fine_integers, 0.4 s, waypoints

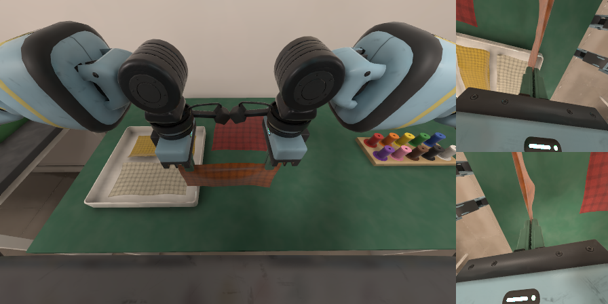R 400 -99 178, 0 0 -100, 100 3 0, 2. L 397 92 176, 0 0 -100, -100 -2 0, 2. Base. Head 0 52. Camera 197 0 481, 62 0 -79, 0 -100 0
39976,-9894,17822,-21901,-22488,-70,189,39660,9240,17604,-22403,21986,10,193,0,0,0,4,9060

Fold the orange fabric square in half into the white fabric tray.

39980,-9906,17823,-21906,-22498,-81,215,39666,9241,17600,-22405,21985,10,302,240,6049,1,11,9060
